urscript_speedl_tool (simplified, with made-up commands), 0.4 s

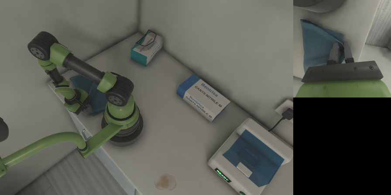R -217 789 446, 35 94 -1, -49 17 -86, 14. Camera 809, 5 83 55, 100 -6 0

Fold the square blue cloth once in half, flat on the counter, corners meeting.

speedl(in_tool([0.000, -0.018, 0.000, 0.03, 0.01, 0.01]), a=5)
rq_move(248)
